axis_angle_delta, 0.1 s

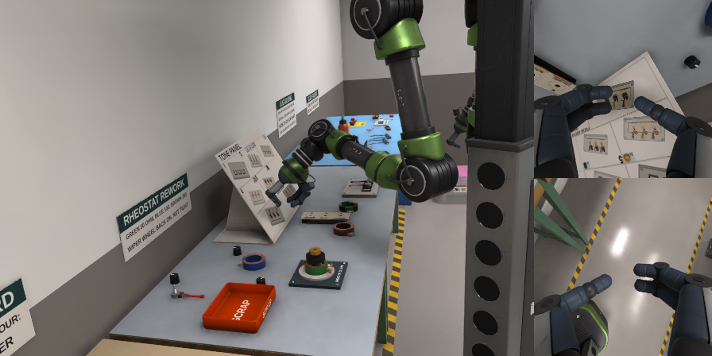R 341 -558 111, 30 -39 -87, -46 -86 23, 27, tips 0 -23 130, 12 21 131, -12 21 131. L 405 291 102, 38 8 -92, 12 98 14, 27, tips 0 23 129, 12 -21 130, -12 -21 130. Base. Camera -637 1133 572, 77 -58 -28, -62 -78 -9

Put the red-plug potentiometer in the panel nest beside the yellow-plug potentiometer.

right position: 0.0 0.0 0.0; rotation: -0.81 0.57 -0.12 0.1; gripper: 2.7; thumb: 0.0 0.0 0.0; index: 0.0 0.0 0.0; middle: 0.0 0.0 0.0
left position: -1.5 7.4 0.0; rotation: -0.12 0.06 0.99 15.6; gripper: 2.7; thumb: 0.0 0.0 0.0; index: 0.0 0.0 0.0; middle: 0.0 0.0 0.0
base: 0.0 0.0 0.0
